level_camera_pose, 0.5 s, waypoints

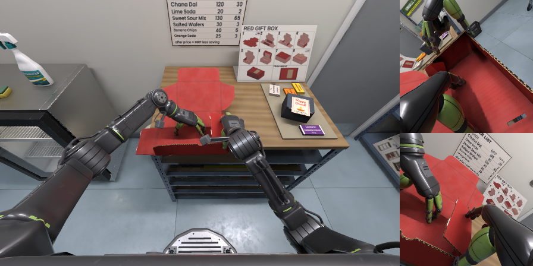R 97 503 402, -3 95 32, 2 -32 95, 96, tips 14 -13 123, 23 100 126, 6 106 125, -10 40 66, -22 39 60. L -46 572 450, 3 100 2, -100 3 0, 96, tips 15 13 122, 21 -104 125, 4 -107 125, -13 -107 121, -28 -104 102. Base. Head 0 52. Camera 1437, 0 78 62, 100 0 0
R524626350497595532502468595096t500500500i500500500m500500500r500500500l500500500 L488643363503600502400503500096t500500500i500500500m500500500r500500500l500500500 B500500500 E500500

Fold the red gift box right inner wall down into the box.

R524626351497595531501469595094t503505500i502496501l500500499 L485626358502600501400502495096t500499502i500499500m500501501r500501500
